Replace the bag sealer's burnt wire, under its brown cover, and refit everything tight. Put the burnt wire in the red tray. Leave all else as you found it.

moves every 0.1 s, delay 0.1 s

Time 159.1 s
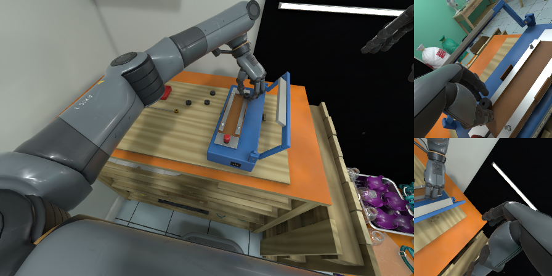C553 R595539333500600500493500600096t517487622i529606623m506607625r482607621e625535235 L535590372501600500421501562027t516475624i526431625m506431625r487460566e462545323

Lm500505500
Lt500494500i500505500m500505500
Lt500500499i499505500m500505500
Li500503500m500505500
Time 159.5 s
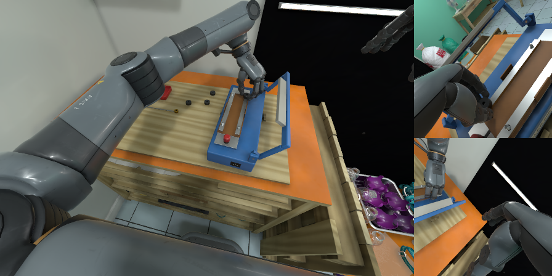C553 R595539333500600500493500600096t517487622i529606623m506607625r482607621e625535235 L535590372501600500421501561019t516471624i525436625m506436625r487460566e462545323

Lt501491498i500503499m500502499
Lt502482496i500505498m500504498r500499498
Lt503475493i499508497m500506496r500500497
L500500500500496500500i499509497m500508496
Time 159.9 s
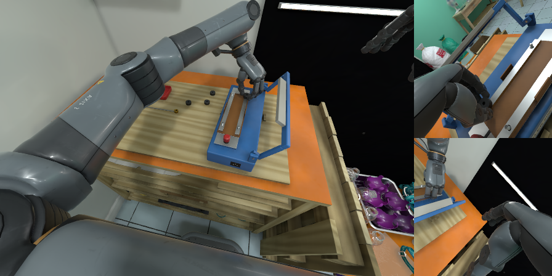C553 R595539333500600500493500600096t517487622i529606623m506607625r482607621e625535235 L535590372500600500421501561016t516470624i525437625m506437625r487459564e462545323

L501500500500485500500i499510497m500509496r500500497
L501499500500471500500r500500497e456500506
L500500499500458500500r500500497
L500500499500451500500
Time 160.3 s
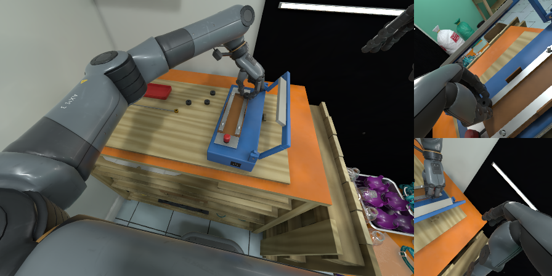C553 R595538333500600500493500600096t517487622i529606623m506607625r482607621e625535235 L535590372500600500406500534016t516469624i525437625m506437624r487460561e451545325

L501500499500452499500t502479493r500499497
L501500499500455499500
L501500500500458499500
L501500500500458499500t503479493r500499498
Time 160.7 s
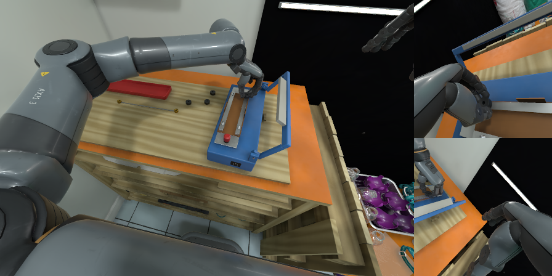C553 R595538333500600500493500600096t517487622i529606623m506607625r482607621e625535236 L535590372500600500406500465016t516469624i525437625m506437624r487459558e434540324

L501500500500457500500
L501500500499452500500
L501500501500447500500
L501500501500445500500
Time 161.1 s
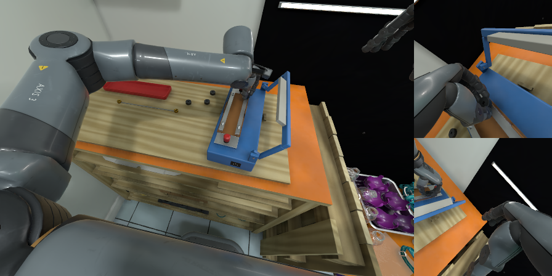C553 R595538333500600500493500600096t517487622i529606623m506607625r482607621e625535235 L535590372501600499450499413016t516469624i525437625m506437624r487458557e434536323

L501500501500445500500e542498502
L501500501500445501500
L500500501500445501500
L500500501500445501500e556507492
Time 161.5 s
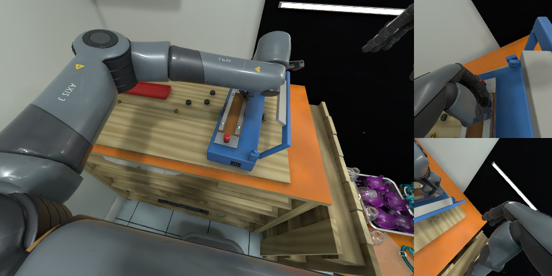C553 R595538333500600500493500600096t517487622i529606623m506607625r482607621e625535236 L536590372501600500530499405016t516469624i525437625m506437624r487458556e451536325

Re500500500 L499500501499448501500e555498487
L499501500499458501500e548490484
L499500500500471501500e535488485
L499500500500485500500
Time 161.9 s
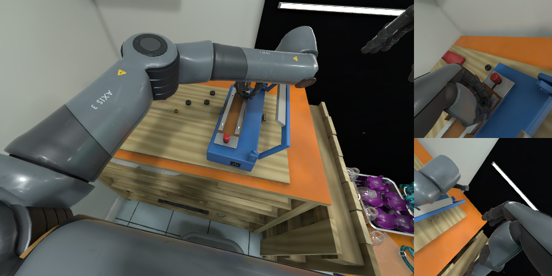C553 R595539333500600500493500600096t517487622i529606623m506607625r482607621e625535235 L536591373500600500586500449016t515469624i525437625m506437624r487458556e476535318

hold
hold
hold
L499500500500501500500t503486496i499507498m500506498r500499500
L499500500500502500500t501497499i500502499m500502499r500499500e500494500
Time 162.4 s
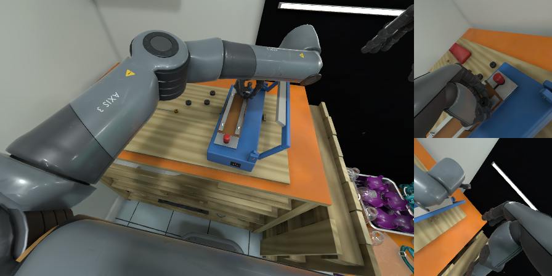C553 R595539333500600500493500600096t517487622i529606623m506607625r482607621e625535235 L536591372501600500588500452016t515469624i525437625m506437624r487458556e478535317

Lt500501500i500499500m500499500r500501500e500490498
L500500500500503500500t500501500i500498500m500498500r500501500
L500499500500512500500t500501500i500498500m500497500
L500500500500522500500t500502500i500497500m500497500
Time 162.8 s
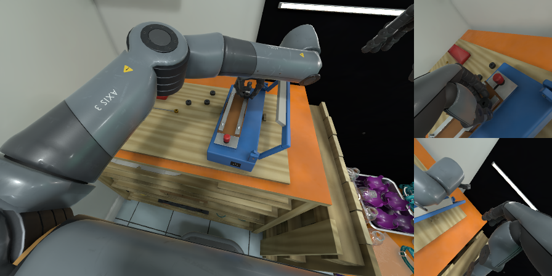C553 R595539333500600500493500600096t517487622i529606623m506607625r482607621e625535235 L536590373500600500585500447020t516472624i525435625m506435624r487458556e475531318

L499500500500536500500t500505500i500496500m500496500r500501502e465486510
L500500499499548500500t501504499i500497500m500498500r500501505
L500499499499553500500t501502500r500500507
L499499499500554499500t501500500r500501506
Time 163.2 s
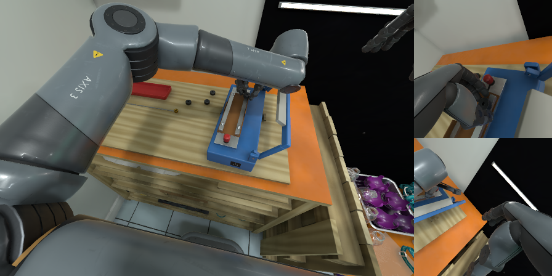C553 R595538333500600500493500600096t517487622i529606623m506607625r482607621e625535236 L536590372500600499540500408028t516476624i525431625m506432624r487459560e457526322

L499500499500554499500r500501505
L500500499500555499500t500499500
L499500499500553499500r500500502e463503498
L499499500500551499500
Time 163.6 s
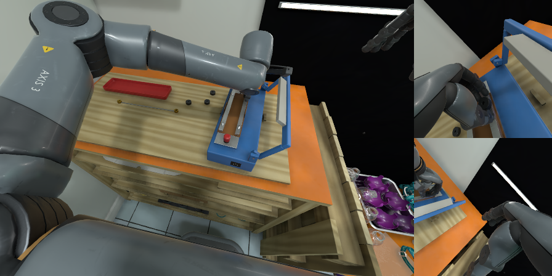C553 R595538333500600500493500600096t517487622i529606623m506607625r482607621e625535235 L536590371500600499461499408028t517476624i525431625m506432624r487460566e438527322

L500499501500547499500
L500499501500541499500
L500499501499538500500
L500500501500539500500e505526505
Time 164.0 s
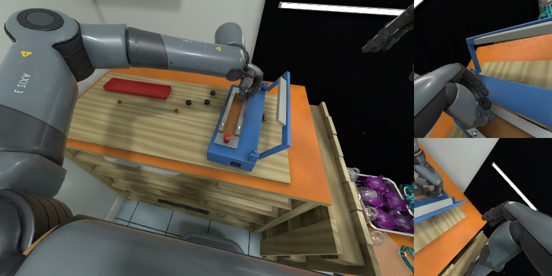C553 R595538333500600500493500600096t517487622i529606623m506607625r482607621e625535236 L536590371500600500415500447027t517475624i526431625m506432624r487460566e433529322

L500500500500540500500e513540507
L499500501500543500500e525538506
L499501501500547500500
L499501500500547500500
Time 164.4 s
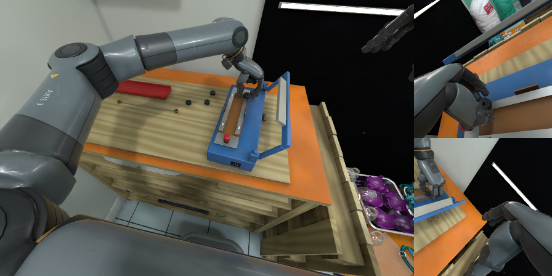C553 R595539333500600500493500600096t517487622i529606623m506607625r482607621e625535235 L535590372501600500401501514027t517475624i526431625m506432624r487460566e444545325

L500500499500540500500
L501499500500527501500
L500499500501513501500
hold
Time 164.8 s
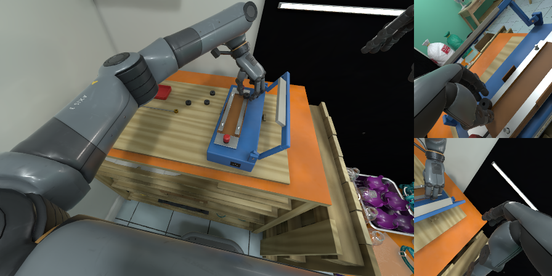C553 R595539333500600500493500600096t517487622i529606623m506607625r482607621e625535235 L535590372501600499419501559027t517475624i526431625m506432624r487460566e459545324

hold
hold
hold
Lt500498500i500502500m500501500
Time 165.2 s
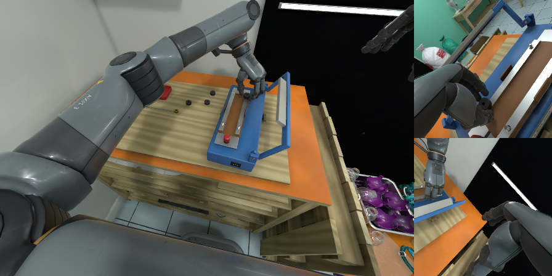C553 R595539333500600500493500600096t517487622i529606623m506607625r482607621e625535235 L535590372501600500421501562027t517475624i526431625m506432624r487460566e461545323

L500500500t500494500i500505500m500505500
hold
Lt500499500i500505500m500505500
Li500505500m500505500
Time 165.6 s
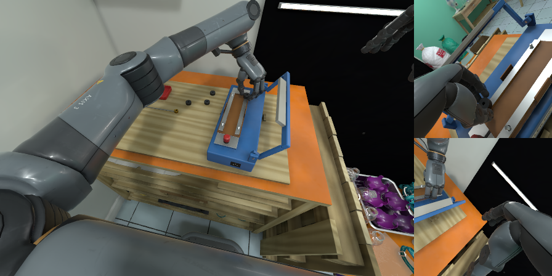C553 R595539333500600500493500600096t517487622i529606623m506607625r482607621e625535235 L535590372500600500421500562020t516472624i525435625m506435624r487460566e461545323

Lt501495499i500502500m500501500
Lt501487496i500504498m500503498r500500498
Lt502479494i500506497m500505497r500500497
L500500500500499500500t502478493i499508497m500507496
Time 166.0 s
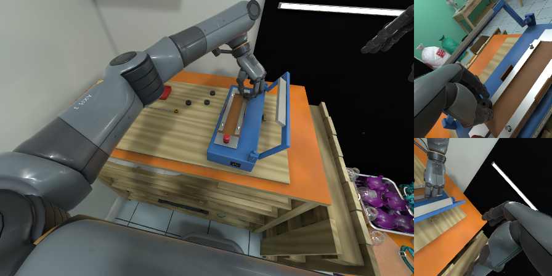C553 R595539333500600500493500600096t517487622i529606623m506607625r482607621e625535235 L535590372500600500421500562018t516472624i525437625m506437625r487460566e461545323

L500499500500490500500t503480494i499509497m500508497r500500497
L501499499500479500500t503481494r500500497
L500499499500465500500r500500497e450500504
L500499499500453500500r500500497
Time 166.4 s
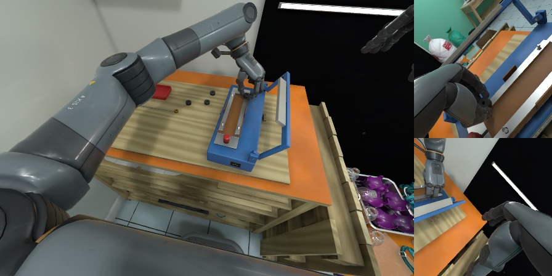C553 R595539333500600500493500600096t517487622i529606623m506607625r482607621e625535235 L535590372500600500412500548016t516470623i525437624m506438624r487460562e454546325

L501499499500451500500
L501500499500454499500i499510497r500499497e468481496
L501500500500456499500
L501500500500457499500e488488497
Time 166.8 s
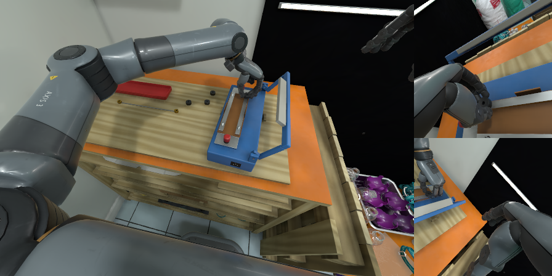C553 R595538333500600500493500600096t517487622i529606623m506607625r482607621e625535236 L535590372500600500404500473016t516469623i525436624m506438624r487459558e433538323

L501500500500458499500r500499499
L501500500500454500500
L501500500500449500500
L501500500500446500500
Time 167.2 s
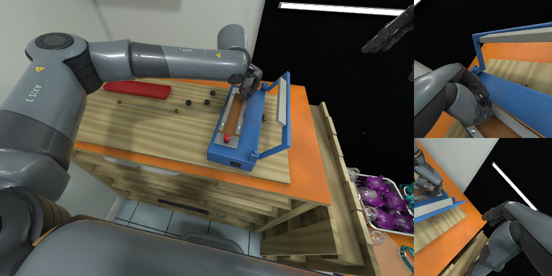C553 R595539333500600500493500600096t517487622i529606623m506607625r482607621e625535235 L536590372500600499442500419016t516469623i525436624m506438624r487458557e436537324

L501500501500445500500
L501500501500444501500e548499501
L501500501500445501500
L500500501500445501500
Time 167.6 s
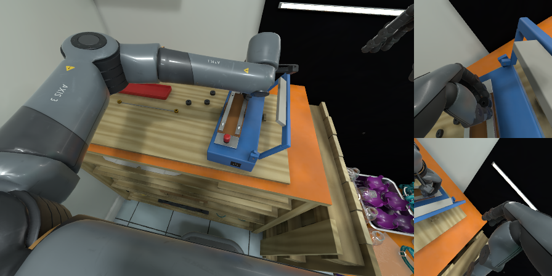C553 R595539333500600500493500600096t517487622i529606623m506607625r482607621e625535236 L536590372501600500520500402016t516469623i525437624m506438624r487458557e454537324

L500500501499446501500e557505489
L500500500499453501500e551492484
L499500500500463501500e542486483
L500498500500478500500e526487487
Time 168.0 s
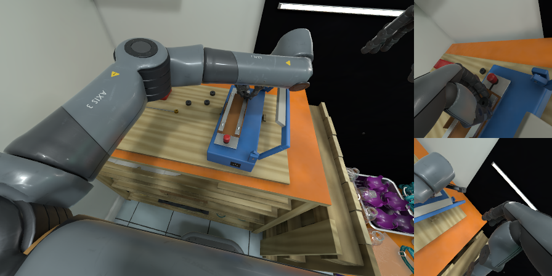C553 R595539333500600500493500600096t517487622i529606623m506607625r482607621e625535235 L536591373501600500577499436016t516469623i525437624m506438624r487458557e471537320

L500496500
hold
hold
hold
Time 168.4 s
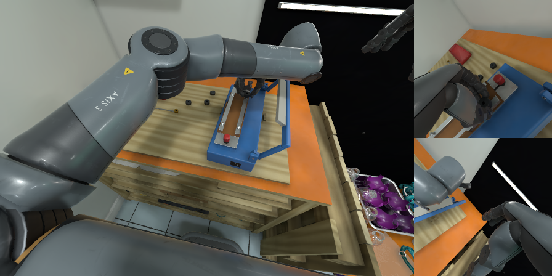C553 R595539333500600500493500600096t517487622i529606623m506607625r482607621e625535235 L536589373501600501588499452016t516469623i525436624m506438624r487458557e478534317

L499490500499503500500e498490500
L497480502500508500500e491478500
L487476507500518500500e473471505
L476478512500529500500e452473510
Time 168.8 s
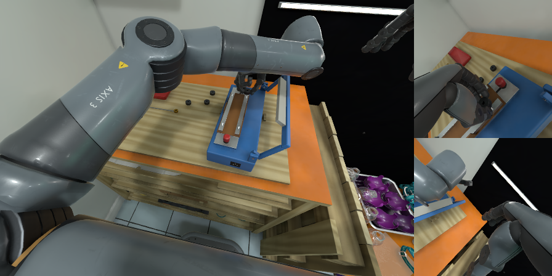C553 R595539333500600500493500600096t517487622i529606623m506607625r482607621e625535235 L535584373501600500583500444016t516469623i525436624m506438624r487458557e472526318

L468486518500537500500
L464497521500541500500
L463504522500542500500
L464507520500542500500
